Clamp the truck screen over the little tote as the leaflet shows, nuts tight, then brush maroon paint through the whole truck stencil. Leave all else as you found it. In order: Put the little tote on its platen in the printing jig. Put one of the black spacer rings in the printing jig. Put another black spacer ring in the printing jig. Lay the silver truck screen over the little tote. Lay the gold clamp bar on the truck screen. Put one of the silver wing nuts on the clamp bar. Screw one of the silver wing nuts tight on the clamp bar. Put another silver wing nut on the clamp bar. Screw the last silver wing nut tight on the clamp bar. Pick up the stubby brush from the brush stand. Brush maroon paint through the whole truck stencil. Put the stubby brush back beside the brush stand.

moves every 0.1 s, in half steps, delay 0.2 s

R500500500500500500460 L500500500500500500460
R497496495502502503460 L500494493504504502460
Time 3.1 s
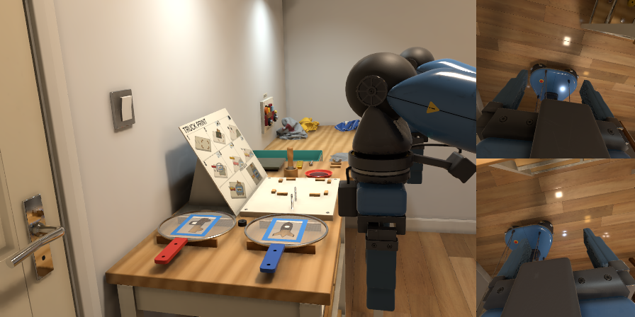C513 R589567474500600500527500596094e648532425 L537568368500600500528500596094e603523326

R490488490506504508460 L498484484509508509460
R485480482509508516466 L499472474516514516460
R482474474512512521500 L499462464521518519500
R478470469515512524500 L498458455523520523500
R475468468514512527500 L498456455523522525500
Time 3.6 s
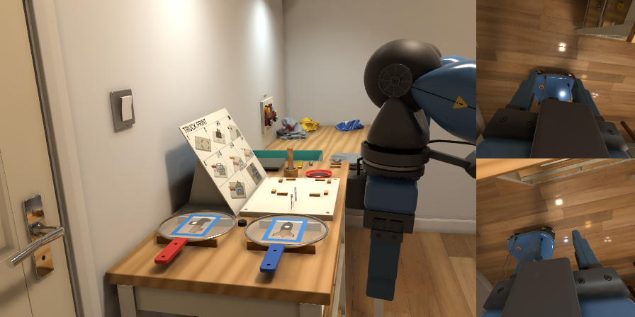C513 R586564470490599506533497594052e651534421 L536563363490599511537493593052e609528319

R476468470514512527500 L496456456521522527500
R475470471512514528500 L496456456522522528500
R475470471512512528500 L497454458521522529500
R475468471511512526500 L497454458519520531500
R476466470510512527500 L496454456519518531500
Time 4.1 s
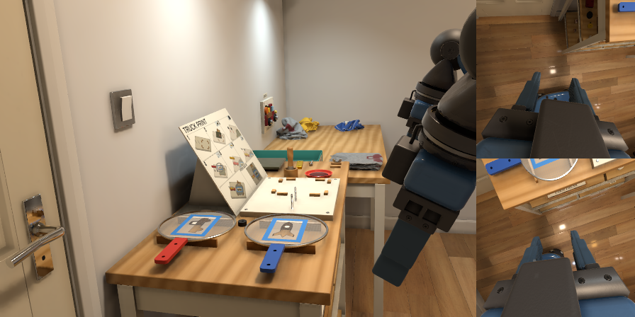C513 R579555462467592522545495589052e660537412 L535550351470589536559487580052e620535307

R478468472510510527500 L498454455517518532500
R482474478508508521500 L499454457516518533500
R487482485504506517500 L498454460515516531500
R491490491502502510500 L497462465513512525500
L497474475509508520500
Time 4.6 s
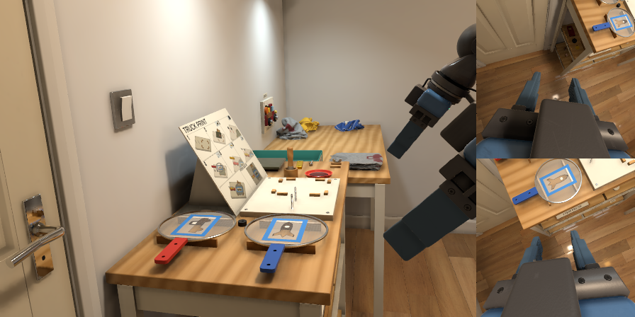C513 R574548455450581532554500584052e666539407 L535537339454569555574496567052e630538300

R500500500 L498486487505504511500
L499494496
L500498500500500500500
hold
hold
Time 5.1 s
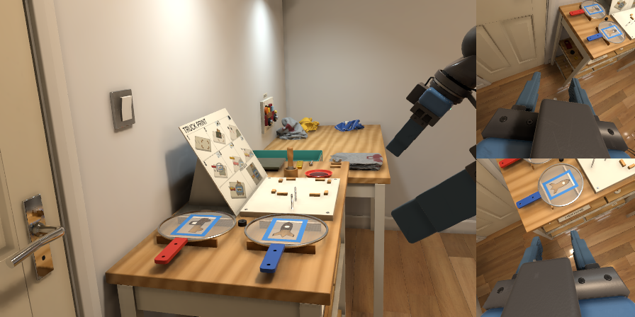C513 R573547455449580532554500584052e667539406 L535533335450562560577500564052e632539298

B501498500
B503494500
B506489500
B510483500
B513477500
B516472500
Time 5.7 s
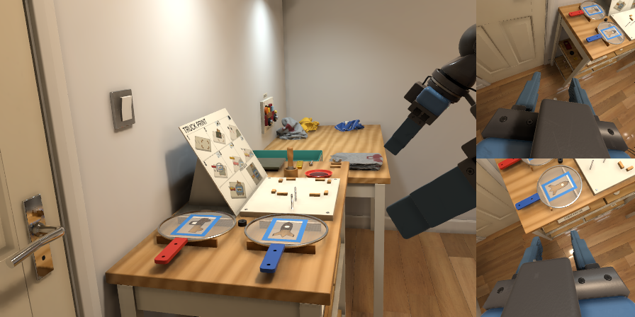C513 R572547459449579533554500584052e666539411 L534533339450562560577500564052e631539303

B519467500
B522462500
B524458500
B526454499
B528451499
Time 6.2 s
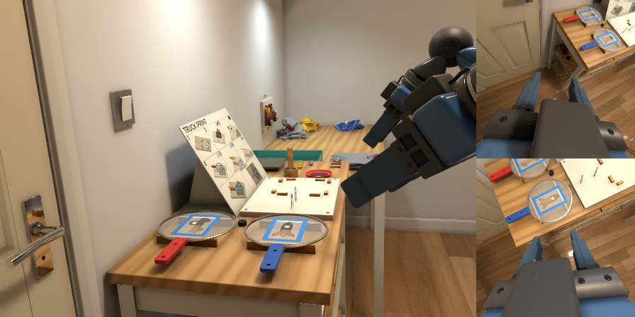C513 R567547481449579533554500584052e660539433 L528533361450562560577500564052e626539324

B530447500
B531444500
B533442500
B534440500
B535439500
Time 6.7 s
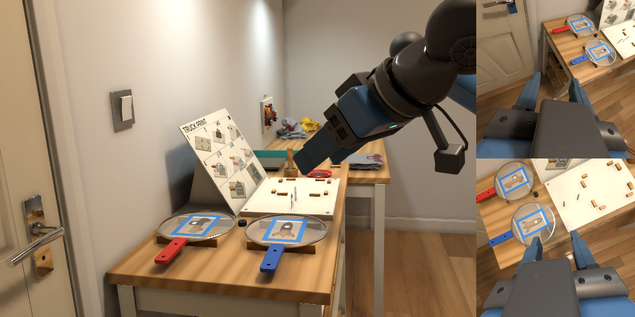C513 R560547511449580533554500584052e654539459 L521533391450562560577500564052e619539350

B535438499
B536437499
B535437500
B535438500
B534440500
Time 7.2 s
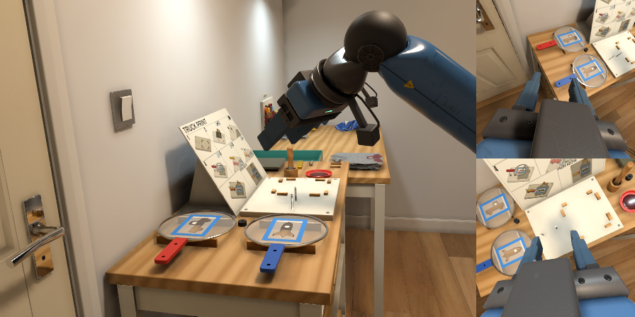C513 R550547553449580533554500584052e643539504 L511534434450562560577500564052e608539396

B534442500
B532443500
B530446500
B529449500
B527453499
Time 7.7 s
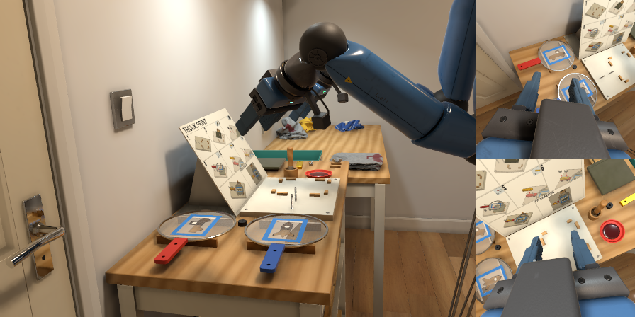C513 R541547589449580532554500584052e635539540 L502534470450563560577500564052e600539432

B524457499
B522461500
B520465500
B517470500
B514476500
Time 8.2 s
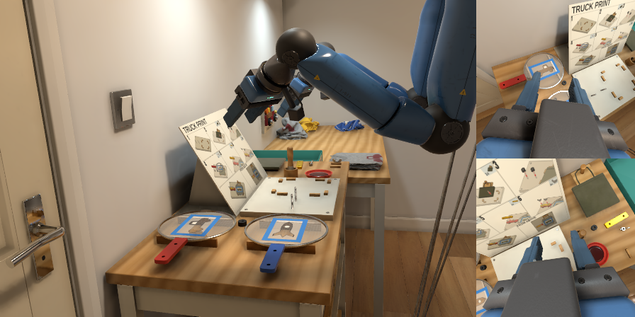C513 R536547613449580532554500584052e630539562 L497533494450563560577500564052e595539454

B511481500
B507487500
B504492500
hold
hold
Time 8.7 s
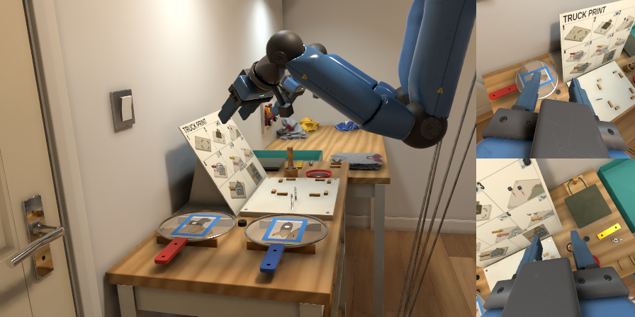C513 R533548626449580532554500584052e626539576 L494534507450563560577500564052e591539468

hold
hold
hold
hold
R488500518500498500500
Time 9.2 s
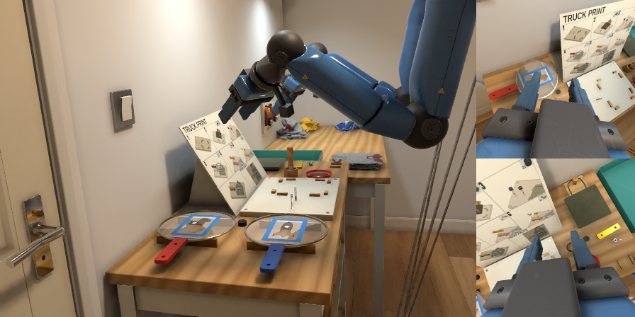C513 R533547625449580533554500584052e626539577 L494533506450562560577500564052e591539469

R474500536500494500500
R459502553500492500500
R450502567499492498500
R444502576500490500500
R442502578500488500500
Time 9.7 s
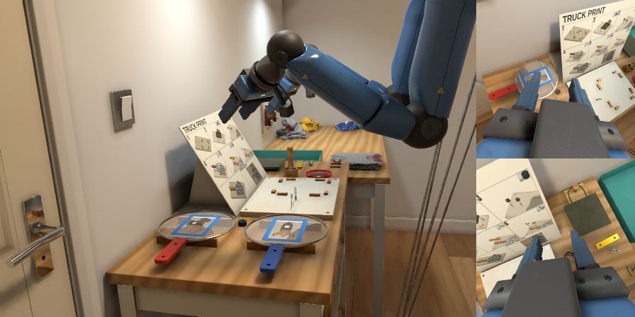C513 R525548637448580530550500587052e617537584 L494533506450562560577500564052e591539469

R442502578500490500500
R444500576500490500500
R444500576500488500500
R444500576501488502500
R443502575501490502500
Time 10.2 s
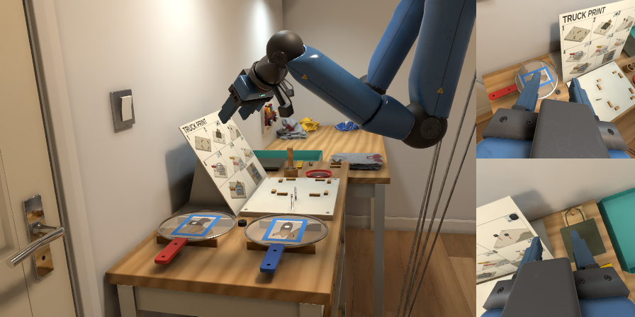C513 R510549656445580524541501591052e604530596 L494533506450562560577500564052e591539469

R443502575500490500500
R444500574500490500500
R451500569503492500500
R462500551503494500500
R474500533501494502500
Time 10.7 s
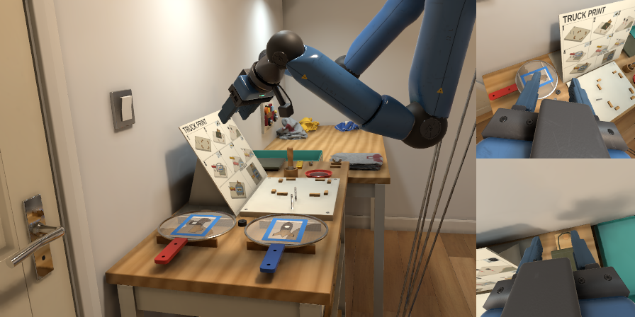C513 R493549679443580519531500595052e587511615 L494534506450562560577500564052e591539469

R487498516
hold
hold
hold
hold
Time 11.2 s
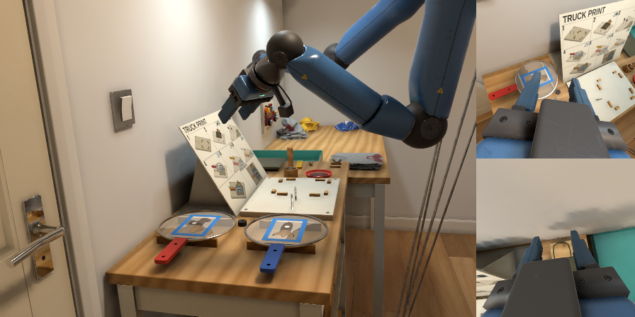C513 R490549683442579517529500596052e583504620 L494533506450562560577500564052e591539469

hold
hold
R499500498
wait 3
R502502499 L500502500
R502512499e500512500 L500510500e500512500
R500524500e500524500 L500522500e500524500
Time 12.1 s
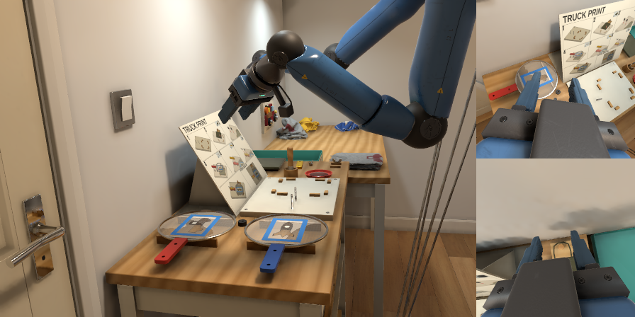C513 R489549683442579517529500596052e583505619 L494533506450562560577500564052e591539469

R500534500e498534501 L500534500e500536500
R500542500e500538500 L500544500e503540500
R500550500e500540500 L500550500e507542500
R500544500e500538500 L500544500e503540500
R500536500e500538500 L502538499e500540500
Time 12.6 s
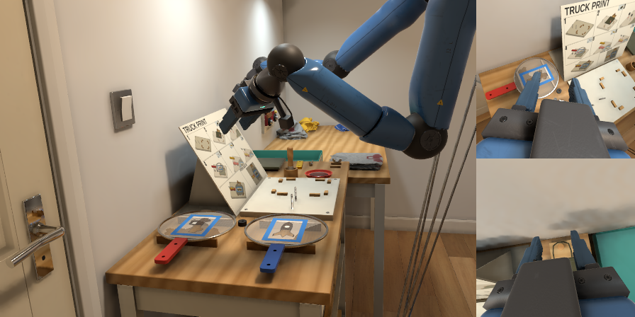C513 R489559683442580517529500596052e583514619 L494543506450562560577500564052e592548469

R500536500e500538500 L502538499e500540500
R500540500e500540500 L502540499e500540500
R500540500e500540500 L500540500e500540500
R500538500e500540500 L500538500e498540501
R500538500e500540500 L500536500e498540501
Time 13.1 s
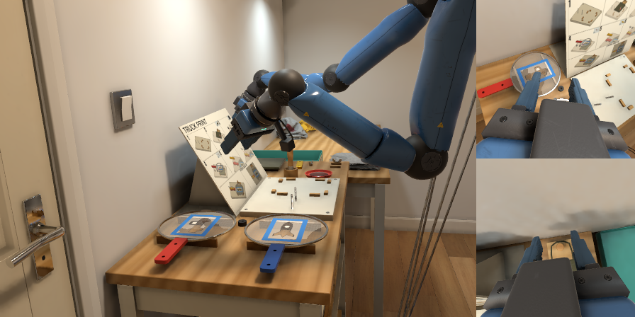C513 R489569683442579517529500596052e583522620 L494553506450562560577500564052e592556469

R502538499e500540500 L500538500e500540500
R502536499e500540500 L500538500e500540500
R500538500e500540500 L502540499e500540500
R500538500e498540501 L502538499e500540500
R500538500e500540500 L500538500e500540500
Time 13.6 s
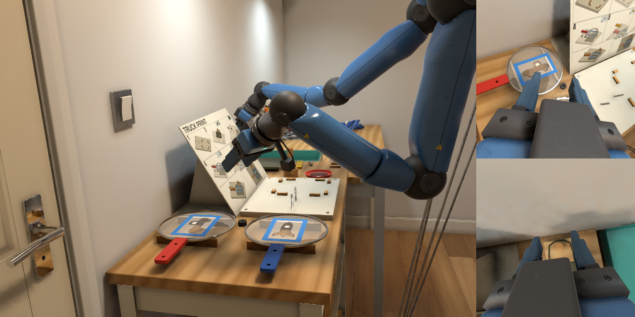C513 R489580683442580517529500596052e583533619 L494564506450562560577500564052e592567469

R500538500e500540500 L500538500e498540501
R500534500e500540500 L500534500e496540501
R500524500e500536500 L500522500e493536500
Re500520500 L500510500e496520501
R502502499
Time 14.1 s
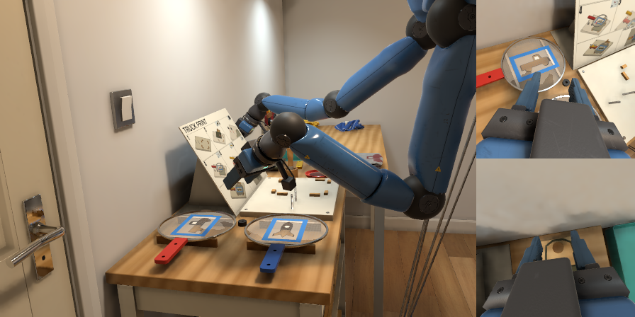C513 R489590683442579517529500596052e583545620 L494575506450562560577500564052e592579469

hold
hold
hold
R497516502
R494530502
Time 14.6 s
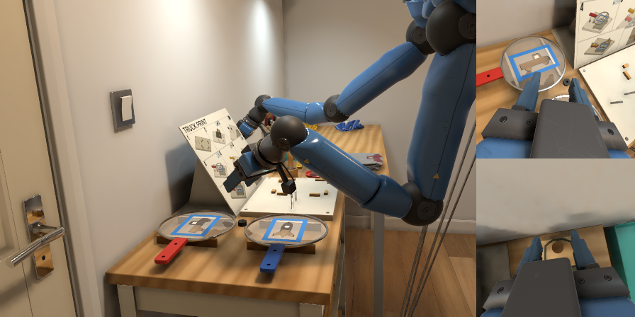C513 R489592683442579518529500596052e583547619 L494576506450562560577500564052e591581469

R491538501
R490540502
R490532502
R492522503
R497510502
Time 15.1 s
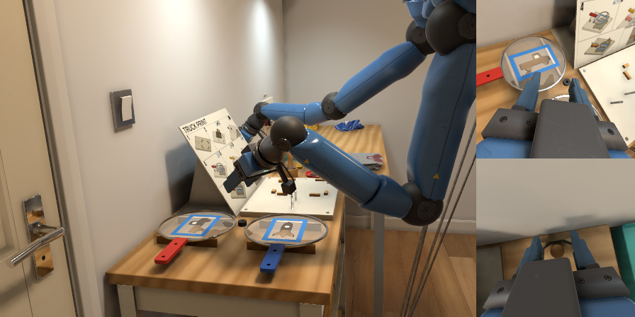C513 R487601683442580517529500596052e581543621 L494576506450562560577500564052e591581469

hold
R502500499
R502500499500500500460
R500500500500500500460
R500500500500500500460
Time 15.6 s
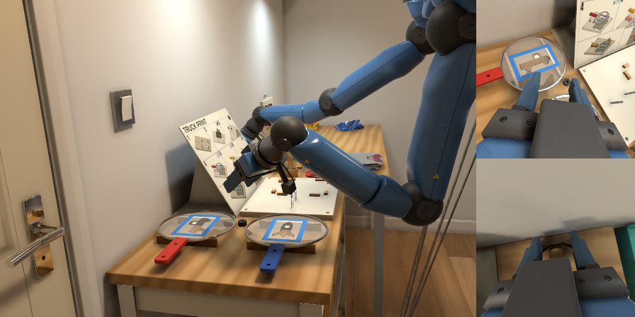C513 R486603684442579517529500596052e580542622 L494576506450562560577500564052e591581469

R500500500500500500460
R500500500500500500465
hold
hold
hold
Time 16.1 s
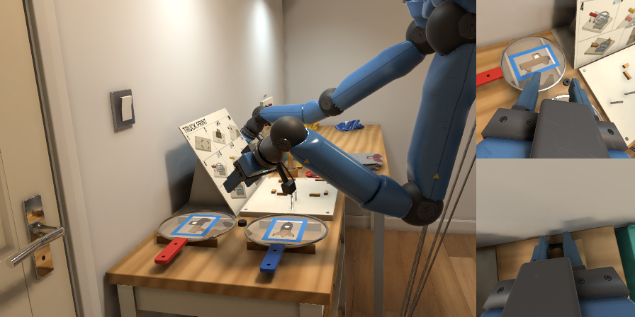C513 R486603684442579517529500596027e580541622 L494576506450562560577500564052e591581469

R500496500 L500496500
R500484500e498482501 L500484500e500484500
R500466500e498462501 L502466499e503466500
R503450500e498454501 L502452499e500456500
R504444499e502458499 L502446499e496456501
R503446498500500497500e500458500 L502448499e496456501
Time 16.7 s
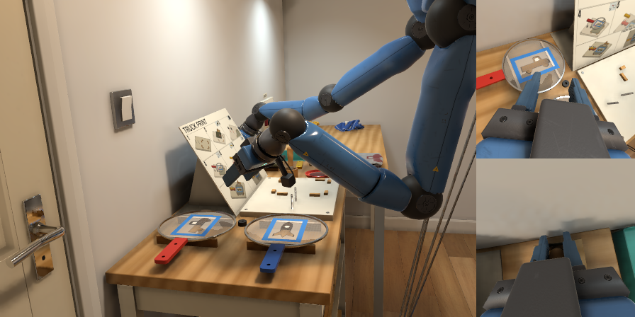C513 R486596684441579517529500596027e580536622 L494569506450562560577500564052e591575469

R502454499e498456501 L500454500e500458500
R499458498499500498500e498456501 L500460500e500460500
R500464500e500458503 L500466500e503462500
R502476499e498456504 L502476499e509464499
hold
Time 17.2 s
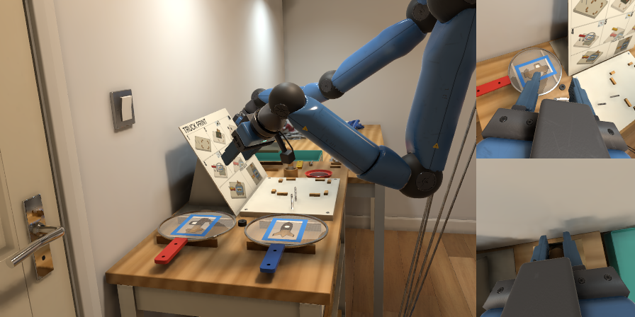C513 R486584684442580517529500596027e580524621 L494557506450562560577500564052e590563469

R502496499
hold
L498498501
R500498500
R500488500
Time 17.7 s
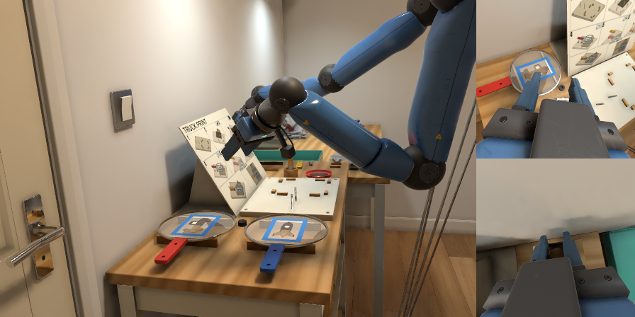C513 R486583684442580517529500596027e580521622 L494556506450562560577500564052e591561469

R502466499
R505442494
R513420484500498497500
R524416468503496498500
R540434445503494498500
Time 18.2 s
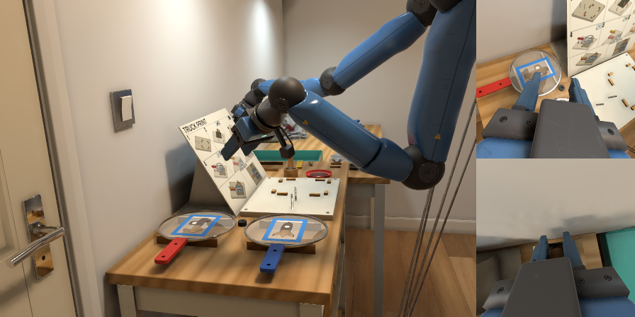C513 R487574683442580517529500596027e581524621 L494556506450562560577500564052e591561469

R553460426503494498500
R557482414503494498500
R555498408503494498500
R545508404502494496500
R535514400500496497500
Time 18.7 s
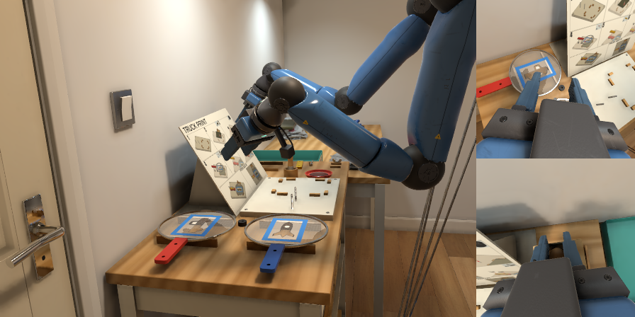C513 R501561663443580518524495597027e593543606 L494556506450562560577500564052e591561469

R525520397
R519522396
R515524396500500500500
R513526398498500501500
R513528398496502501500
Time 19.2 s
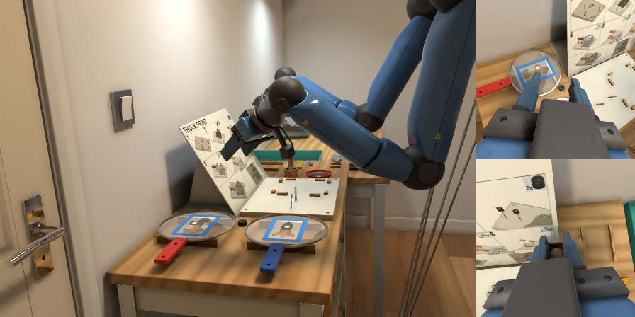C513 R508567635443580518523495597027e605554590 L494556506450562560577500564052e591561469

R512530399
R507532399497504500500
R505538403496506501500
R505550413496504501500
R505564428496502501500
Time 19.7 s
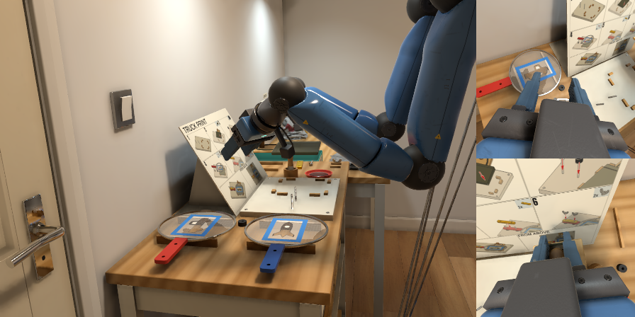C513 R510574610442580518526497597027e613559579 L494556506450562560577500564052e591561469

R504572451497502500500
R502570472497502500500
R501558487
R502540496
R503518500
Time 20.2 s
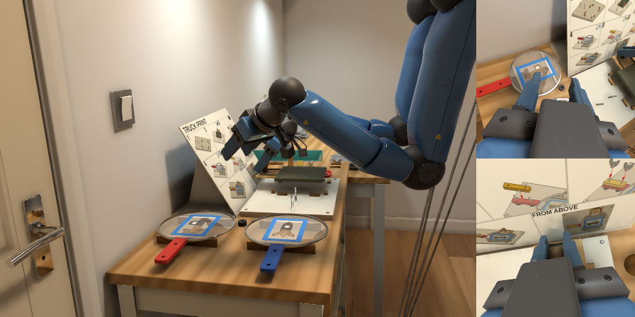C513 R511594595442579517529500596027e623561574 L494556506450562560577500564052e591561469

hold
hold
hold
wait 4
R502504499
R500512500500500497500
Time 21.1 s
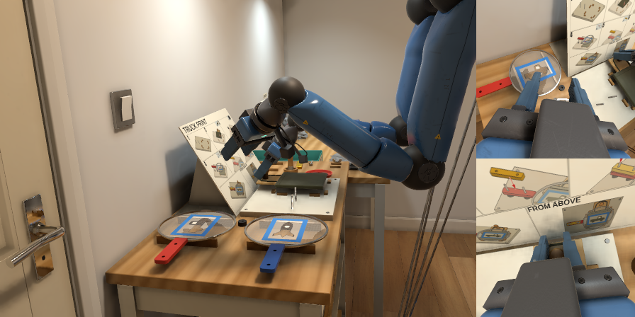C513 R511596595442579517529500596027e623561574 L494556506450562560577500564052e591561469

R500516500
R500514500
R503514500
R503514500
hold
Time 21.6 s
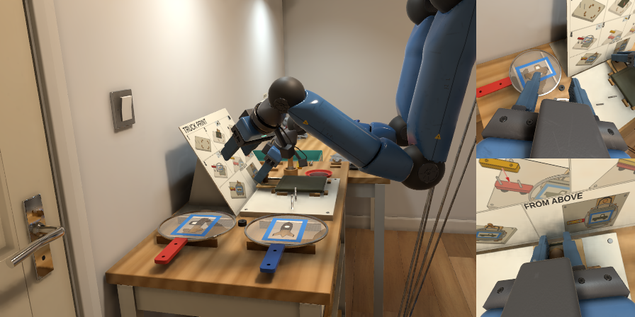C513 R511600595442580517529500596027e624561574 L494556506450562560577500564052e591561469

hold
hold
R500500500500500500525
hold
hold
hold
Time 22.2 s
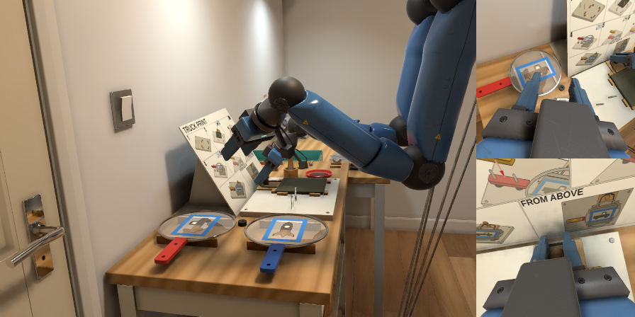C513 R511601595442580517529500596028e624561574 L494556506450562560577500564052e591561469

hold
hold
R502486499
R504462499
R509438509499498498492
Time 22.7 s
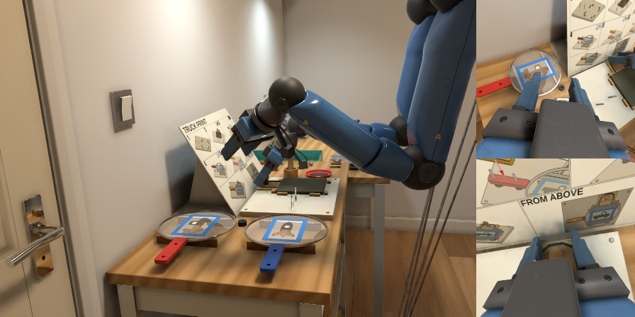C513 R511600595443580517529500596052e624561574 L494556506450562560577500564052e591561469

R516422526499496496500
R520430552500492490500
R524456579500488486500
R526480596499484481500
R530494601499482481500
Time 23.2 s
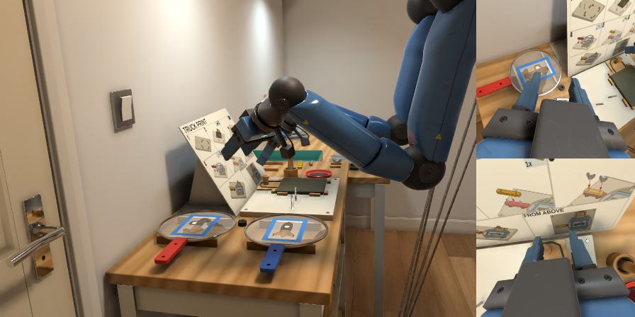C513 R516583606447584514523498597044e619560577 L494556506450562560577500564052e591561469

R536500599497482482500
R544502597496482481500
R550502592496482481500
R556504590497480482500
R563510578499476481500
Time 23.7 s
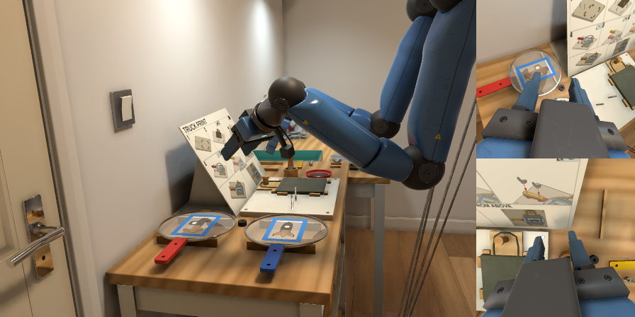C513 R526583633461592503505499600044e611557589 L494556506450562560577500564052e591561469

R569518559501474480500
R569534542502474482500
R561552528503474483500
R546558514502480486500
R523552505503490493500
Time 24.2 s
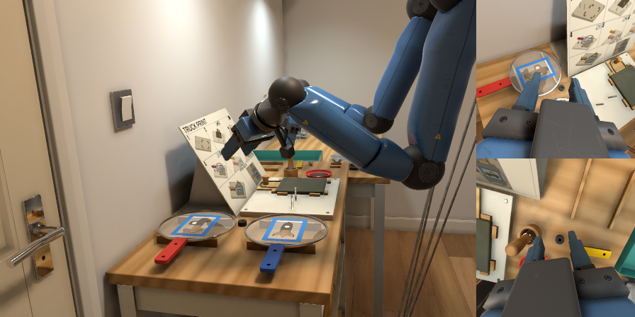C513 R544591648477597495480500598044e612555597 L494556506450562560577500564052e591561469

R507536503
R500514500502500499500
R500502500
hold
hold
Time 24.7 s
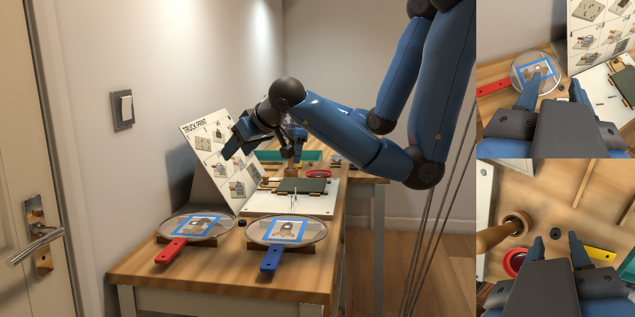C513 R547599649481598495476500597044e613556596 L494556506450562560577500564052e591561469

R496520498
R492542496
R495546496
R496536498
R499520498
hold
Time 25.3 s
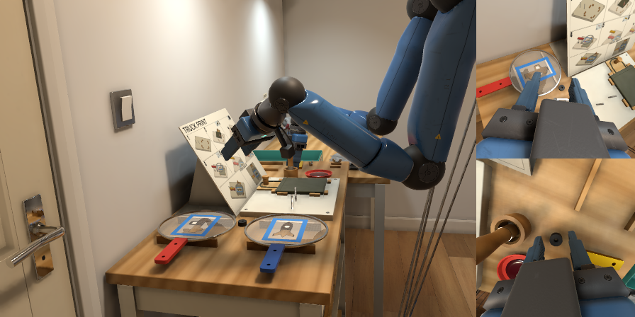C513 R546607649481598495476500597044e613556595 L494556506450562560577500564052e591561469

hold
R500498500500500500460
R498498501500500500460
R498498501500500500460
hold
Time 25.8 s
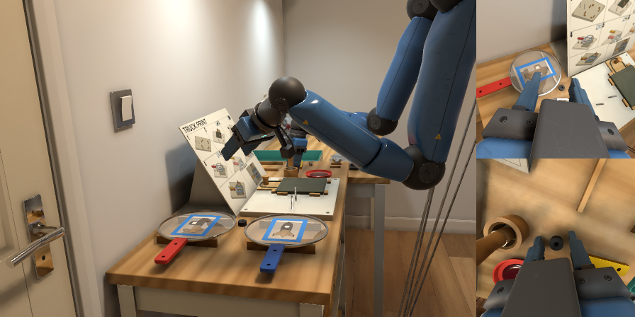C513 R546609649481598495476500597044e613556595 L494556506450562560577500564052e591561469

R502500499500500500460
R502500499500500500473
hold
hold
hold
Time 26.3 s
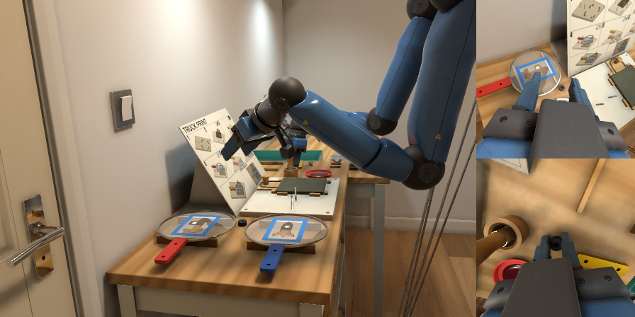C513 R545609649481598495476500597022e613556595 L494556506450562560577500564052e591561469

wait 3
R502478499
R506454491
R517442468
R528446443
R535462421
R535480407
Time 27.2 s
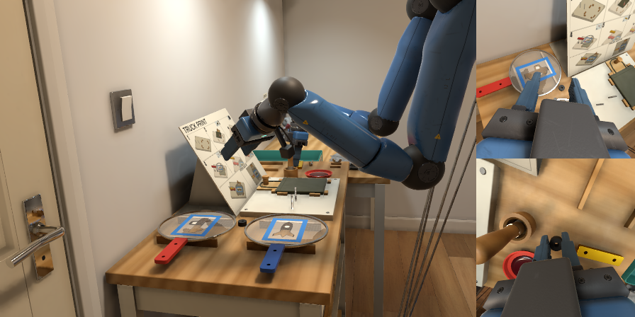C513 R547601646481598495476500597022e615557593 L494556506450562560577500564052e591561469

R521490402
R505492399
R490490399
R479490400
R474490401498498501500
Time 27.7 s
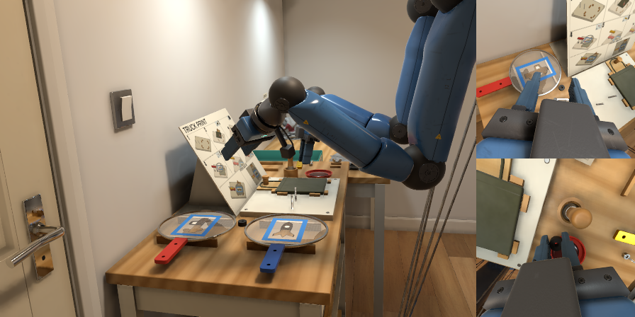C513 R553594618481598496476499597022e628562578 L494556506450562560577500564052e591561469

R471490400500498503500
R471490400
R471490400
R471490400
R471492400
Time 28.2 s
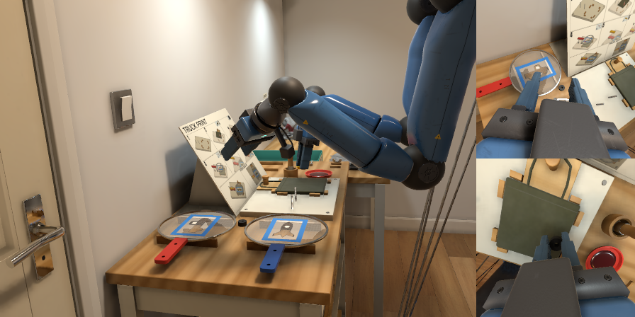C513 R547591594480598496475499597022e630562574 L494556506450562560577500564052e591561469

R471494400
R470494401
R472494405497500500500
R474496411
R481508438
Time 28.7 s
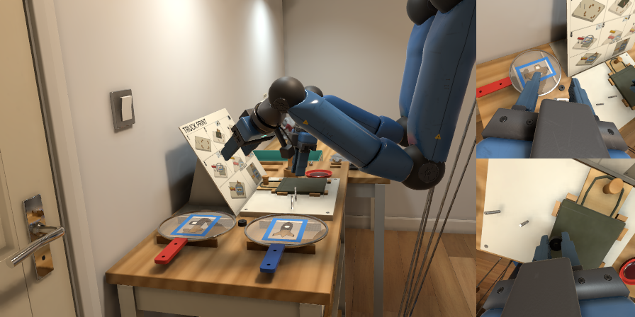C513 R539589564480598496475499597022e624561571 L494556506450562560577500564052e591561469

R489518464
R495514486
hold
R500500500
hold
